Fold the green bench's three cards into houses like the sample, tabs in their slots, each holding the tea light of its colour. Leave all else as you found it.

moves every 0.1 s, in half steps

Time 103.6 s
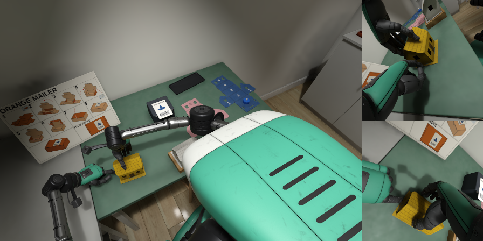C554 R433702341514593467464536586071t515504624i521590626m504590625r487590622l473591608e518653359 L408717322507599507433510426000t532422594i529392622m505460564r490462559l478462555e433665235

R508508483513500506500 L509476408518502482500i500499499e506498404
R506506487509500505500 L522480406516508484500i500498499
R503504494 L535480416514516486500
R500496502492500497500 L553474446509518489500
R499494506481500492500 L569474476505516493500
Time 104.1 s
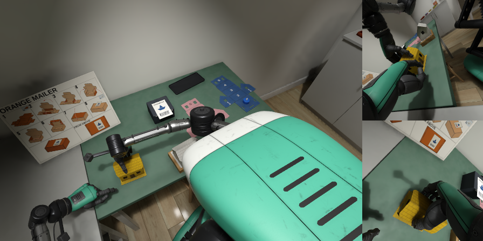C554 R434703338511595471464531588071t515504624i521590626m504590625r487590622l473591608e518654359 L415710302520596519430528435000t532422594i529390621m505460564r490462559l478462555e435664214

R499492508477500489500 L573478509
R497494506477500491500 L567488528498498500500
R498496504487500494500 L550506536496486503500
R500498502494500497500 L532522534493478505500e503500492
L512530530496482503500
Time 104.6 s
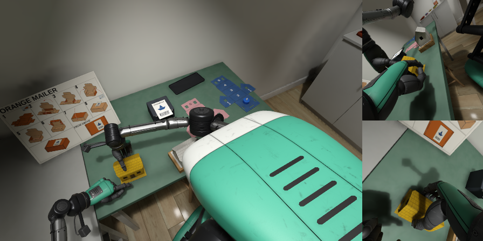C554 R433701339518589458466546582071t515504624i521590626m504590625r487590622l473591608e517654358 L430710307518597518432525431000t532422594i529390621m505460564r490462559l478462555e437664210

L497528526
L491526523
L491518521
L494512519
L492506519
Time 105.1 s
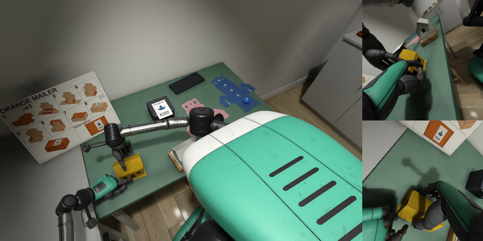C554 R433701339518589458466546582071t515504624i521590626m504590625r487590622l473591608e517654358 L428716313517597518435525428000t532422594i529390621m505460564r490462559l478462555e437667215

L492502519
L492500519
L494500517
L494498515
hold
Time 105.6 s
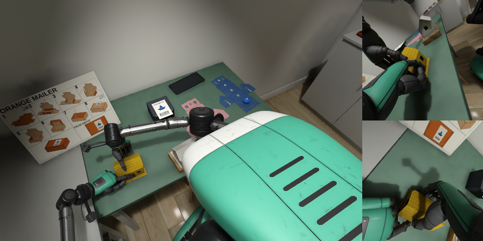C554 R433701339518589458466546582071t515504624i521590626m504590625r487590622l473591608e517654358 L427716318517597518435525429000t532422594i530391621m505460564r490462559l478462555e436668220

Rm500499500 L498498504
Ri500499499m500498500 Li498499500
hold
R500500498502500500500i500498499 L500500502i497498500
R503504494509500505500i500497500m500497500 L500502502
R505508489519500508500 L500504504
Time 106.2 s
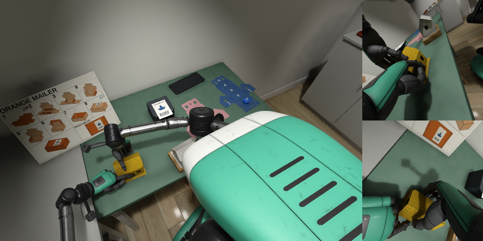C554 R433702339516590460466543584071t515504624i521590625m504591625r487590622l473591608e517654359 L426716318517597518434525429000t532422594i530390622m505460564r490462559l478462555e436668221

R506510487523500509500 L500508502
R504510486523500509500i500497501m500497501 L500510502i496498499
R503512488519500508500m500496501r501499500 L498510500
R503512490517500508500i500497501 L498510500i495499499
R503512492513500506500r501498500 L500512500
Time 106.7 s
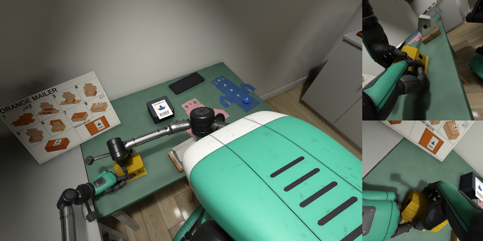C554 R434704338509597479463523590073t515503624i521590625m504591626r488591621l473591608e518655359 L426718318517597518434525429000t532422594i530389621m505460564r490462559l478462555e437669221

R503512494512500503500m500495500e500498500 L500512498i495500500
R503512494510500503500t500503501i500499500m500498500r500499500l500499500 L500508498i495500500
R500512496508500503500t501506501m500499500l500496501
R500512496 L497500506
Rm500500499 L495500511i497500501
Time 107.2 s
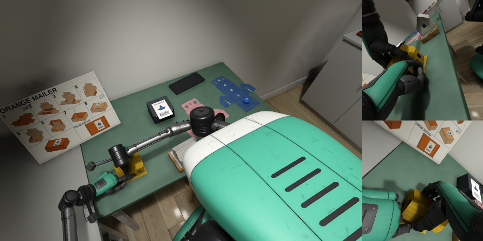C554 R434705338506599486462515591076t514500624i521590625m504591626r488591621l473588609e518655359 L427720317517597518434525429000t532422594i528390621m505460564r490462559l478462555e437670221

Rr500499500 L492500513
L495500511i497499500
R502510496
Li495499499
Li495498499
Li495498499
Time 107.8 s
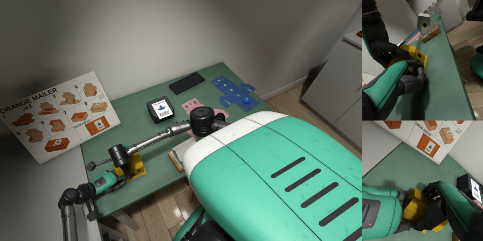C554 R434705338506599486462515591077t514501624i521592625m504593625r488593621l473588609e518655359 L426720319517597518434525429000t532422594i530391622m505460564r490462559l478462555e437670223

Rt502504500i500498500r500499500 L498498502
R500504500492500497500t500501500i500499500m500499500l500499500 L499494488i494498499
R498496504485500494500t500499500i500501500m500501500r500501500l500501500 L497488471
R497492510485500494500t499499500i500501500m500502500 L482482453i496498499
R495488511489500495500t499498500i500502500m500503500r500503500l500503499 L461476443i502500500
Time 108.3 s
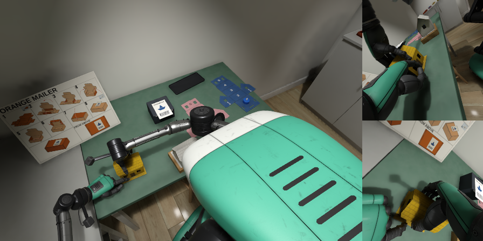C554 R433704339509597478463524590079t515500624i521593625m504594625r488594621l473590609e518655359 L423717312516597518435524428000t532422594i524389621m505460564r490462559l478462555e437668218

R496480514t500497500i500504500m500503500r500504500l500506498 L440472446i504501500
R497468510502500500500i500503500l500508497 L426470463i504501501
R502454500515502506500 L429472491
R505444491525500511500 L438476516e479484552
R510446483527500511500 L450480530
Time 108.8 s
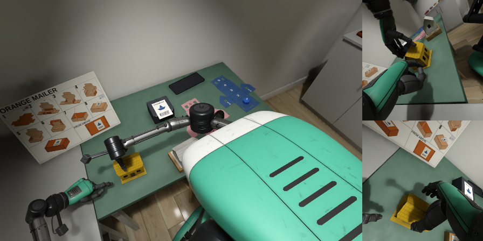C554 R433694340505599488462513592085t515497624i521596625m504597625r488597621l473597606e517651360 L407710308517597518435525428000t532422594i528390622m505460564r490462559l478462555e434664221

R510454485525500511500 L460482529
R505472491515500506500 L477490519
hold
hold
hold
Lt500502502m500500501
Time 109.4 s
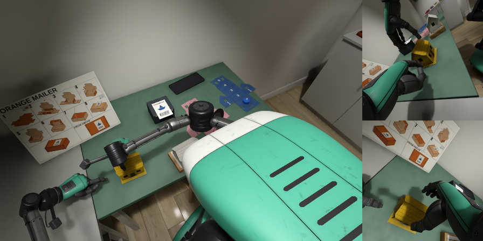C554 R434689338502600497462504592085t515497624i521596625m504597625r488597621l473597606e516648360 L403709312517597518435525428000t532422595i528390622m505460564r490462559l478462555e432662228

Lt499515516i498501501m500501513r500501503l500501501
Lt494546531i495503502m500490541r500502526l502504513
Lt488573528i494504503m499459557r498474557l500493541
Lt486571513i495504501m499436545r497445558l494459552
Lt488548499m499444521r498432534l493429532
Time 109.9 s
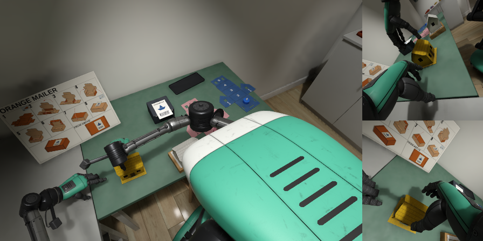C554 R434689338502600496462504592085t515497624i521596625m504597625r488597621l473597606e516648360 L403709312517597518435524428077t520497627i522396625m504413625r488428621l477442606e432662228

Lt493524495l496443508
Lm500489499r500480499l498474495
Lr500492499l499491495
Ll499494497
hold
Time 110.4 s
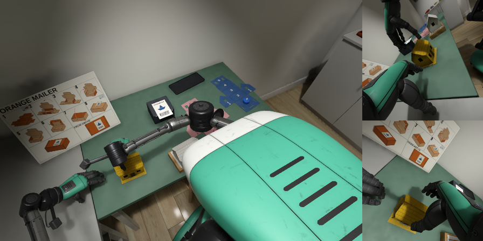C554 R434689338502600496462504592085t515497624i521596625m504597625r488597621l473597606e516648360 L403709312517597518435524428096t515512623i521399626m504394625r488393622l472398603e432662228

hold
hold
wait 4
R516496520501480504500t500507500i500494500m500495500r500494500l500496502e532494536 L502480502t500490502i500502500m500505500r500504500l500503502
R529490542501458508500t500512500i500489500m500489500r500489500l500492503e564494568 L503458504t500484502i500507500m500511501r500510500l500507504
R539488555501448510500t500514500i500487500m500487500r500487500l500489503e587496581 L507438507t500484501i500508499m500513500r500511500l501509505
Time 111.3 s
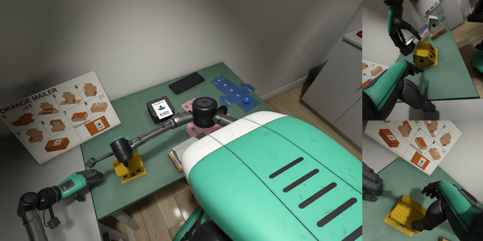C554 R436688342500600497450502586073t515503624i521591625m504592625r488592621l473594608e522647367 L403705312517597518435525428088t515504624i521403627m504399625r488398622l472398604e432661228

R539488555501448510500t500513500i500487500m500488500r500487500l500490502e592498572 L509432507t500488500m500512500r500511500l501509504
R538488553503448510500t500512500i500487500m500488500r500488500l500489500e597496564 L507422509t500489500i500507499m500511500r500511500l501510504
R538488553503448510500t500511500i500488500m500488500r500488500l500489500 L507416509t500487500i500511500m500512500r500511500l500508502
R538488553501448508500t500509500i500495500m500489500r500494500l500489500 L511414509t500485500i500513500m500512500r500511500l500511501
R538486553501448508500t500502500i500495500m500496500r500496500l500495500 L514414514498500498500i500512500m500512500r500512500l500512500
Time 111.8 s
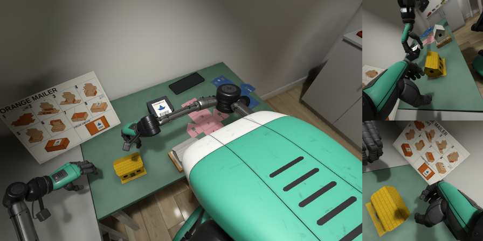C554 R446686356493600497416496555036t515521624i521572625m504572625r488573621l473575609e547647382 L405685314517597518435525428050t515483625i521418625m504418625r488416622l473414609e429656227

R538488553501448508500t500502500m500497500r500497500l500496500 L521420525t500492500i500512500m500512500r500512500l500511500
R538490553501448510500t500499500i499500500m500501500 L530430538t500499500i500505500m500505500r500511500l500505500
R536490555501448510500t501503500i500499500m500499500 L540448551500498498500t500498500i500505500m500505500r500506500l500505500
R536490555503448510500t500501500 L549468560i500501500m500501500r500503500l500504500e498492534
R536490555503448508500t500502500 L552484565498498498500t500493498i500504499m500503499e500496536
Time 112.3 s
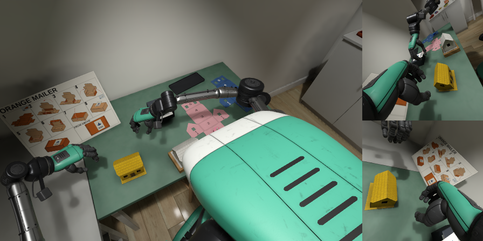C554 R455683369487599493401488512032t515523624i521570625m504570625r488570621l473572609e568644387 L413670325518597517436525427032t515477625i521429625m504430625r488430622l473426609e428652234

R536488555503448508500t501507499i500496499m500498500 L550492565t500499500i500501500m500501500e501500538
R536490555501446508500t500501500i500499500m500501500 L549500560500498498500t500495499i500503500m500502500e503506539
R536490555501446510500t500505499i500497500m500499500 L545500556500498498500t500503501i500500501m500500501e505504537
R536488553501446510500t500498501i500502501m500500501 L542498552e506502535
R536488551501446510500 L538498547500500498500e506502535
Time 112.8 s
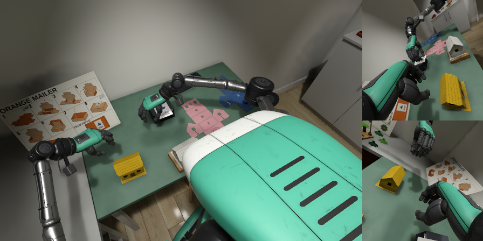C554 R464680383484598487408480467026t515527624i521567625m504569625r488570621l473572609e576644387 L425669340519597517437525426029t515474624i521431626m504431626r488430622l473428609e429652244

R536488551503446508500t500497501i500502500 L535500543e506502531
R534490551503448508500 L531500540500498498500
R534490549501450508500 L526498535
R531492544501454508500 L525500529
R519494529501470504500 L516500518
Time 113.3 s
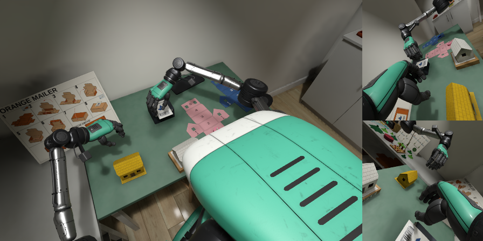C554 R473678395483597481432474431030t515524625i521569625m504569626r488570621l473572609e569646387 L433669350521596517438526426030t515476625i521431626m504431626r488430622l473428609e430653251

hold
hold
R500500498
R500500500500500500500
hold
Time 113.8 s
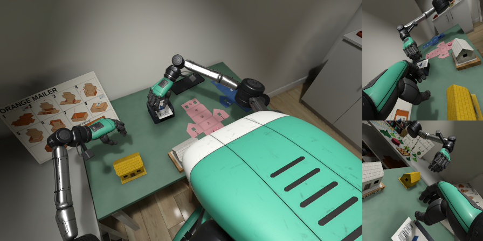C554 R473677396483597480436474427030t515524625i521569625m504569626r488570621l473572609e566645387 L434669351520596517438526426030t515476625i521431626m504431626r488430622l473428609e431653251

B499498498
B496492492
B490482484
L506496501498500500500 B485473475
R512498503 B480465468
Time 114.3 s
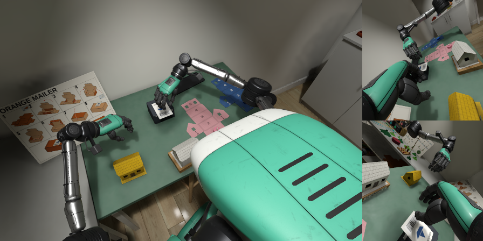C554 R484678401483597481434474430030t515524625i521569625m504569626r488570621l473572609e578645388 L443670357522596516435527428030t515476625i521431626m504431626r488430622l473428609e437653258

B477459462
L504500500 B474456459
B474455457
B474456458
L500498498 B477459461
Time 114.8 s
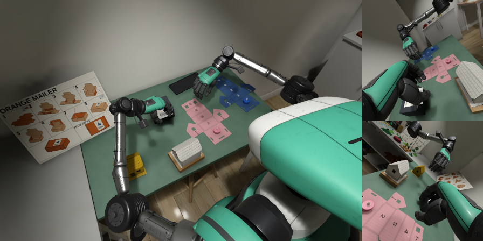C554 R530677416480597483424474440030t515524625i521569625m504569626r488570621l473572609e619645389 L482669378524596512426526438030t515476625i521431626m504431626r488430622l473428609e461653281

B479465466
B484471473
B488479481
B494489490
hold
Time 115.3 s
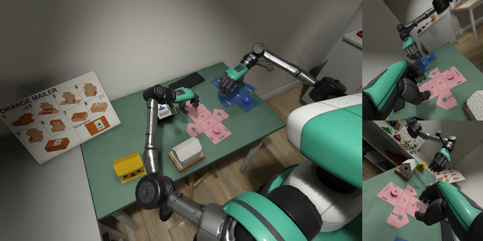C554 R558677421478596485419473447030t515524625i521569625m504569626r488570621l473572609e644645387 L508669387524597510420525445030t515476625i521431626m504431626r488430622l473428609e477653293

hold
hold
hold
hold
R504520500 L504524500
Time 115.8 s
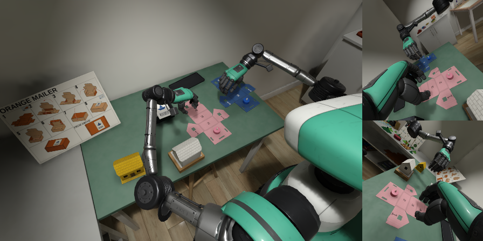C554 R557677421479597485419474447030t515524625i521569625m504569626r488570621l473572609e644645387 L507669387524596510421526445030t515476625i521431626m504431626r488430622l473428609e477653293

R500542500 L500554500
R500564502 L500580500
R500568504 L502588502
R502568502502498500500 L504590502
R504564500 L504584502
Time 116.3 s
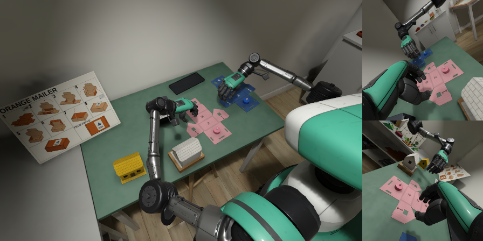C554 R557692421479597485420474446030t515524625i521569625m504569626r488570621l473572609e643651385 L507688388524596510421526445030t515476625i521431626m504431626r488430622l473428609e480661291

R502560500 L504576500
R502554502 L502568500e509520495
R502548502e492510497 L502560500e506516497
R502540500 L502550502
R500522500 L502530500
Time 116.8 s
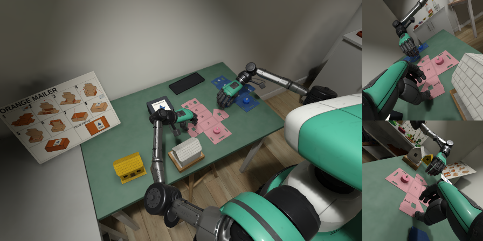C554 R558705422479597485420474446030t515524625i521569625m504569626r488570621l473572609e641655384 L508705388524596510421526445030t515476625i521431626m504431626r488430622l473428609e483666290

R500508500
hold
hold
hold
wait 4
R499514496 L500516502
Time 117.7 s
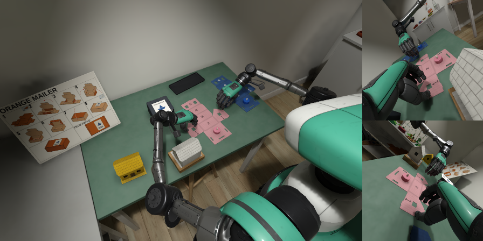C554 R558706422479597486420474446030t515524625i521569625m504569626r488570621l473572609e641655384 L508706388524597510421526445030t515476625i521431626m504431626r488430622l473428609e483666290

R497530494 L500532504
R497538494 L500538504
R497532496 L501532504
R497526496 L502526502
R498520498 L502522500
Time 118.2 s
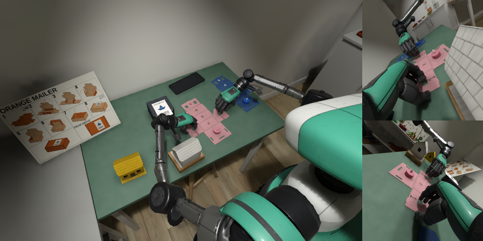C554 R557715420479597485420474446030t515524625i521569625m504569626r488570621l473572609e639659383 L508715389524597510420525445030t515476625i521431626m504431626r488430622l473428609e485669292

hold
R500506498 L502504500
hold
hold
R495504495 L507502505
R489502493 L513502508
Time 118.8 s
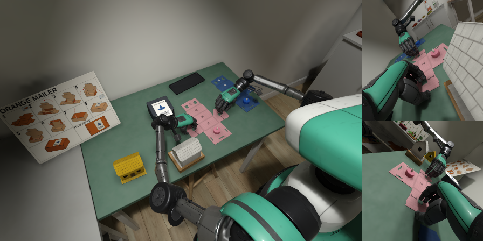C554 R557715420479597486420474446030t515525624i521569625m504569626r488570621l473572609e639659383 L508715389524597510420525445030t515476625i521431626m504431626r488430622l473428609e486669292

R485500490 L515500510
R485500490 L513500510
Lt499500500
Rt499502499 L506500503t499498499m500500499
R496502498t500504499 Lt499496499
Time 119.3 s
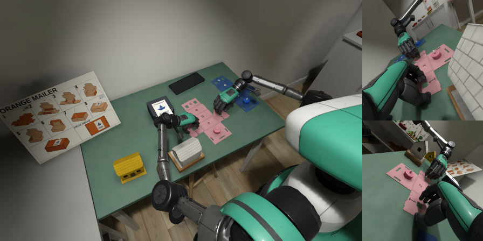C554 R555714419479597486420475446034t515520625i521569625m504569626r488570621l473572609e638659383 L510715390524597510420525445034t515480625i521431626m504431625r488430622l473428609e487669293

Rt500505499 Lt499495499
Rt500506499 Lt499494499
R498496498t500507499 L502496502t499493499
R498492498t500508499 L502492502t499492499
R498482498 L502480500t500492499
R497472496t500509499 L504470500t500491499
R493462493t500510498 L508462503t501491499
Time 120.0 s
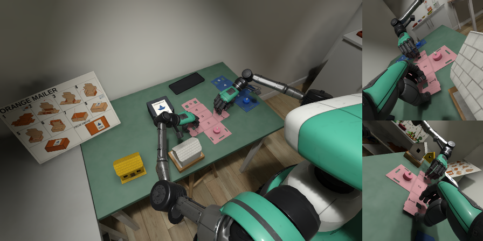C554 R555712419479597486420475446033t515521625i521569625m504569626r488570621l473572609e639658383 L510712390524597510420525445033t514478625i521431626m504431625r488430622l473428609e486668293

R489456491 L511458505t501491499
R483456488t501510498e503482506 L517456510
R480458485t501510498e501482506 L521458513t501491498
R476464483t501509499 L524464515
R478472483t501508499 L524472515
